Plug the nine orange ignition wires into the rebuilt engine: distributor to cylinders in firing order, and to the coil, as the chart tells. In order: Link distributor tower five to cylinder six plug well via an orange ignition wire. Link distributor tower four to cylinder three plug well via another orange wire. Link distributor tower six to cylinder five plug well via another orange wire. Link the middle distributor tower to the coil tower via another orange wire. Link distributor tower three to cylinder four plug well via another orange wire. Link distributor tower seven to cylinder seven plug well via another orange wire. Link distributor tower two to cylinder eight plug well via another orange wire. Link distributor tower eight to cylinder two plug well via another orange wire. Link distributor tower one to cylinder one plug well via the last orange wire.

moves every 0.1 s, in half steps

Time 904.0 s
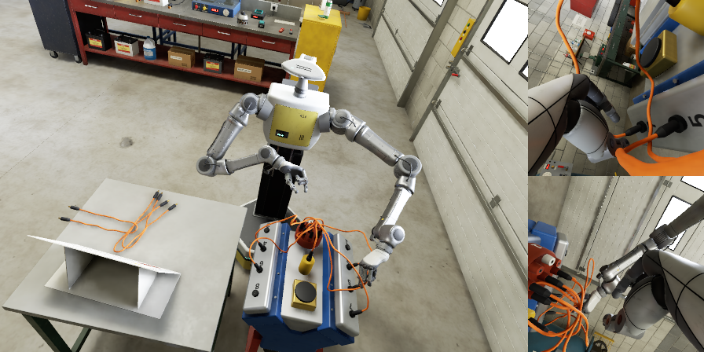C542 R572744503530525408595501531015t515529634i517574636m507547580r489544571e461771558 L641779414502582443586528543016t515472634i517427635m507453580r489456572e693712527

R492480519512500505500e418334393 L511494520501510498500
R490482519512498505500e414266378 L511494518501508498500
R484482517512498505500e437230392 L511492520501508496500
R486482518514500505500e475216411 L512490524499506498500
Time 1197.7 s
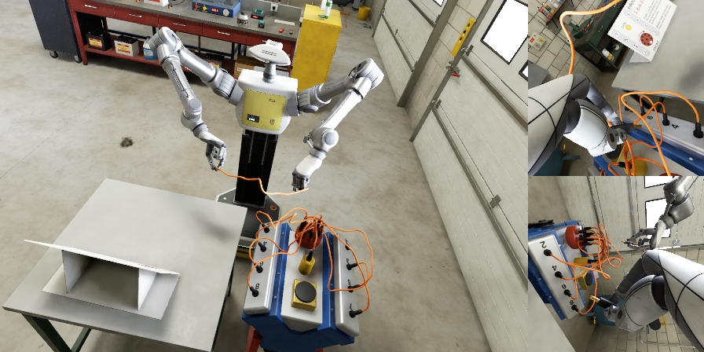C542 R480719499510570429599485499000t517539633i518559635m507548568r489546560e412634590 L567719480507599489568503573000t517459633i517438634m507452568r489454560e625626567

Rt497532485 Lt502469485 B482561501
Rt497532485 Lt502469485 B484556501
Rt497532485 Lt502469485 B485551501
Rt497532485 Lt502469485 B487545501
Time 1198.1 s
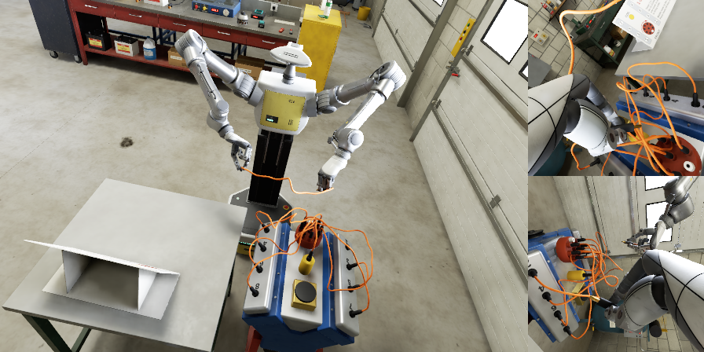C542 R506719503510570429599485499000t517539633i518559635m507548568r489546560e436634593 L592719484507599489568503573000t517459633i517438634m507452568r489454560e650626571

Rt497532485 Lt502469485 B489538500
Rt497532485 Lt502469485 B491531500
Rt497532485 Lt502469485 B493523500
Rt497532485 Lt502469485 B496515500
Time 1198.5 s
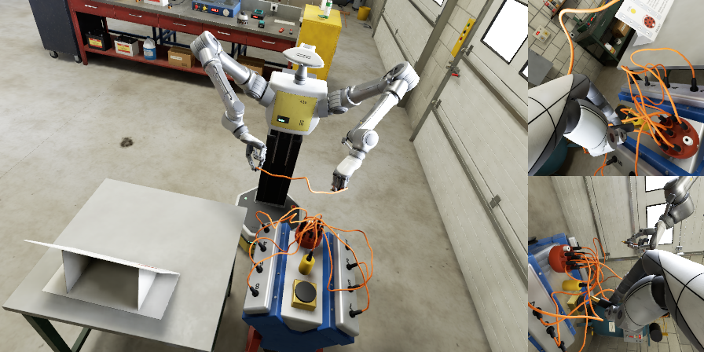C542 R519719505510570429599485499000t517539633i518559635m507548568r489546560e450634596 L605719486507599489568503573000t517459633i517438634m507452568r489454560e664626573

Rt497532485 Lt502469485 B498507500
Rt497532485 Lt502469485
Rt497532485 Lt502469485
Rt497532485 Lt502469485
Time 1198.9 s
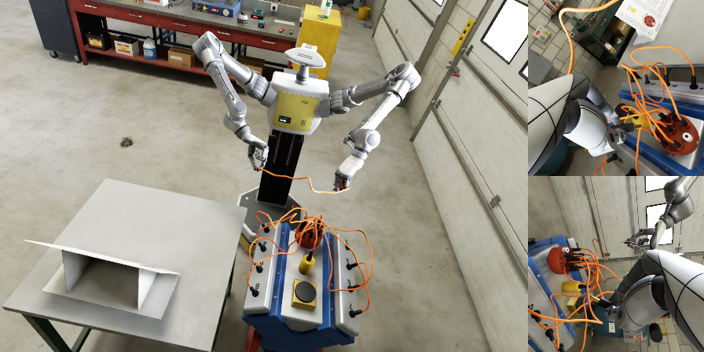C542 R521719505510570429599485499000t517539633i518559635m507548568r489546560e452634596 L607719487507599489568503573000t517459633i517438634m507452568r489454560e666626574

Rt497532485 Lt502469485
Rt497532485i506468481 Lt502469485
Rt497532485 Lt502469485
Rt497532485 Lt502469485
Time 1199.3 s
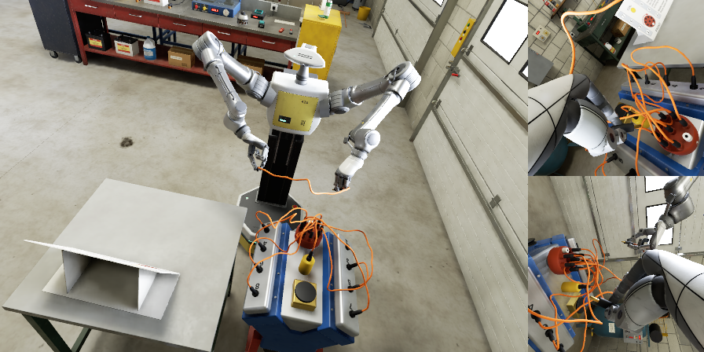C542 R521719505510570429599485499000t517539633i519559635m507548568r489546560e452634596 L607719487507599489568503573000t517459633i517438634m507452568r489454560e666626574

Rt497532485 Lt502469485
Rt497532485 Lt502469485
Rt497532485 Lt502469485
Rt497532485 Lt502469485
Rt497532485 Lt502469485
Rt497532485 Lt502469485
Rt497532485 Lt502469485
Rt497533485 Lt502469485
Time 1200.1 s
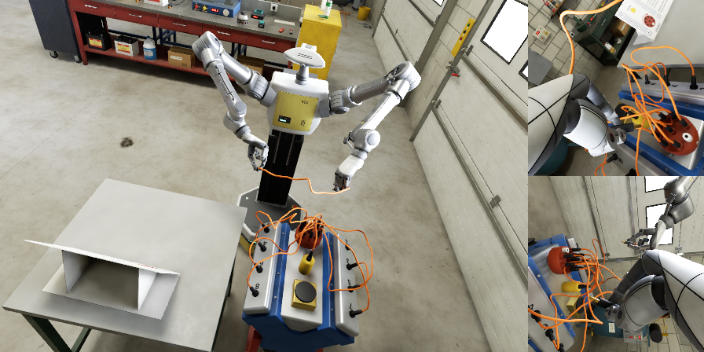C542 R521719505510570429599485499000t517539633i519559634m507548568r489546560e452634596 L607719487507599489568503573000t517459633i517438634m507452568r489454560e666626574

Rt497533485 Lt502469485
Rt497533485 Lt502469485
Rt497533485 Lt502469485
Rt497533484i505469482 Lt502469485
Rt497533484 Lt502469485
Rt497533484 Lt502469485
Rt498533484 Lt502469485
Rt498533485 Lt502469485
Rt498533485 Lt501469485
Rt498533484 Lt501469485
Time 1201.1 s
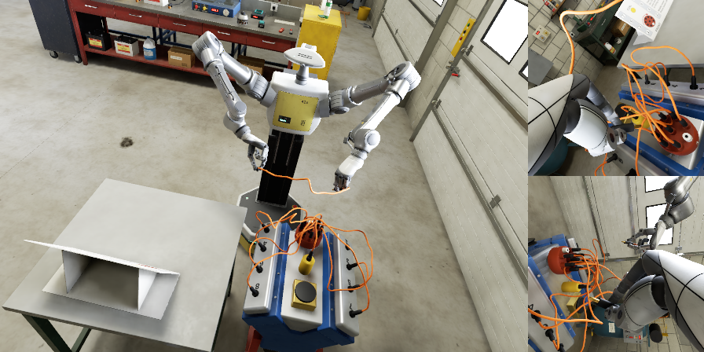C542 R521719505510570429599485499000t517538634i519559634m507548568r489546560e452634596 L607719487507599489568503573000t517459633i517438634m507452568r489454560e666626574

Rt498533484 Lt501469485
Rt498533484 Lt501469485
Rt498533484 Lt501469485
Rt498533484 Lt501469485
Rt498533484 Lt501469485
Rt498533484 Lt501469485
Rt498533484 Lt501469485
Rt498533484 Lt501469485
Rt498533484 Lt501469485
Rt498533484 Lt501469485
Rt498533484 Lt501469485
Rt498533484 Lt501469485
Rt498533484 Lt501469485
Rt498533484 Lt501469485
Rt498533484 Lt501469485
Rt499533484 Lt501469485
Rt499533484 Lt501469485
Rt499533484 Lt501469485
Rt499533484 Lt501469485
Rt499533484 Lt501469485
Rt499533484 Lt501469485
Rt499533484 Lt501469485
Rt499533484 Lt501469485
Rt499533484 Lt501469485
Rt499533484 Lt501469485
Rt499533484 Lt501469485
Rt499533484 Lt501469485
Rt499533484 Lt501469485
Rt499533484 Lt501469485
Rt499533484 Lt501469485
Rt499533484 Lt501469485
Rt499533484 Lt501469485
Rt499533484 Lt501469485
Rt500533484 Lt501469485
Rt500533484 Lt501469485
Rt500533484 Lt501469485
Rt500533484 Lt501469485
Rt500533484 Lt501469485
Rt500533484i505469483 Lt501469485
Rt500533484 Lt501469485
Rt500533484 Lt501469485
Rt500533484 Lt501469485
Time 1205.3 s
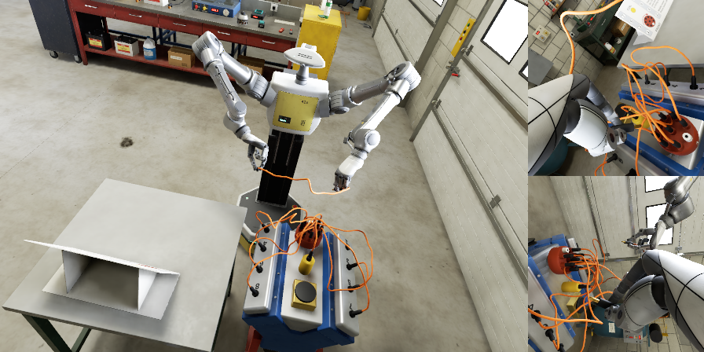C542 R521719505510570429599485499000t517539634i519559635m507548568r489546560e452634596 L607719487507599489568503573000t517459633i517438634m507452568r489454560e666626574

Rt500533484 Lt501469485
Rt500533484 Lt501469485
Rt500533484 Lt501469485
Rt500533484 Lt501469485
Rt500533484 Lt501469485
Rt500533484 Lt501469485
Rt500533484 Lt501469485
Rt500533484 Lt501469485
Rt500533484 Lt501469485
Rt500533484 Lt501469485
Rt500533484 Lt501469485
Rt500533484 Lt501469485
Rt501533484 Lt501469485
Rt501533484 Lt501469485
Rt501533484 Lt501469485
Rt501533484 Lt501469485
R503498503503500497500t501533484 L510502506498500501500t501469485e515514496
